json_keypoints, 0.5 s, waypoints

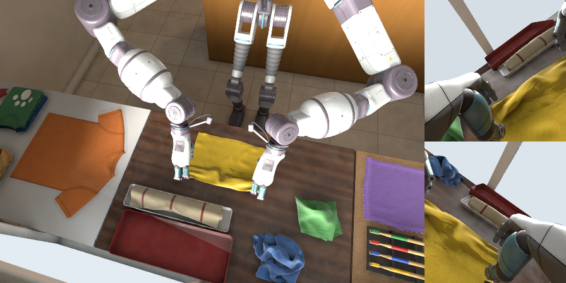R 768 -139 831, -1 0 -100, 100 5 -1, 60, tips 21 18 154, 30 98 155, 6 98 155. L 766 148 830, 0 0 -100, -100 6 0, 60, tips 21 -18 153, 30 -98 155, 6 -98 155. Base. Camera 1101 118 1812, -42 -17 -89, -26 96 -7
{"right": {"points": [769.1, -139.0, 951.4, 728.4, -141.3, 831.6, 808.3, -137.6, 831.1], "thumb": [21.4, 17.8, 153.6], "index": [29.7, 98.0, 154.9], "middle": [5.6, 98.4, 154.6]}, "left": {"points": [766.1, 147.8, 950.1, 725.6, 150.7, 830.2, 805.9, 145.9, 830.0], "thumb": [21.0, -17.5, 153.5], "index": [30.1, -98.3, 154.8], "middle": [5.8, -98.3, 154.7]}, "base": [0.0, 0.0, 0.000]}

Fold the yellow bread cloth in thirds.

{"right": {"points": [751.3, -138.6, 990.2, 710.5, -141.0, 870.5, 790.6, -137.2, 869.9], "thumb": [21.4, 17.1, 153.0], "index": [29.8, 97.9, 154.9], "middle": [5.5, 98.8, 154.7]}, "left": {"points": [748.9, 151.0, 989.2, 708.4, 154.0, 869.3, 788.8, 149.1, 869.1], "thumb": [21.1, -16.8, 153.4], "index": [30.0, -98.6, 154.7], "middle": [6.0, -99.0, 154.4]}}
